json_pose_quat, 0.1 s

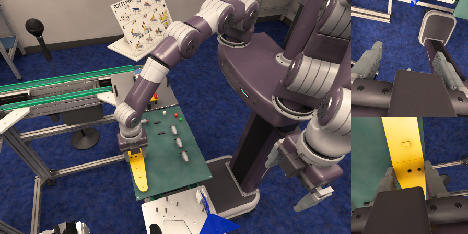R 540 59 959, 0 -1 -100, 100 -1 0, 51. L 252 400 1234, 0 0 -100, 0 -100 0, 94. Base. Camera 563 522 1685, -23 -62 -75, -95 32 3
{"right": {"position": [0.540, 0.059, 0.959], "rotation": [0.002, 0.711, 0.703, -0.002], "gripper": 0.051}, "left": {"position": [0.252, 0.400, 1.234], "rotation": [0.001, 1.000, 0.000, -0.001], "gripper": 0.094}, "base": [0.000, 0.000, 0.000]}

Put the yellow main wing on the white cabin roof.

{"right": {"position": [0.539, 0.059, 0.971], "rotation": [0.002, 0.711, 0.703, -0.001], "gripper": 0.040}, "left": {"position": [0.252, 0.399, 1.234], "rotation": [0.000, 1.000, 0.000, -0.001]}}
